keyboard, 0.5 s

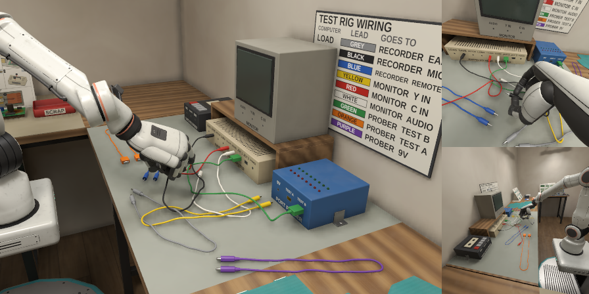R -136 466 901, -3 91 41, 100 1 4, 0, tips 24 53 154, 26 78 156, 9 64 88, -15 61 79, -31 60 72. Base. Camera 519, 0 40 92, 100 0 0

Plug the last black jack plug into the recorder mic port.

> d10 r15 w90 e3 thumb 2 12 -8 index 3 -12 -8
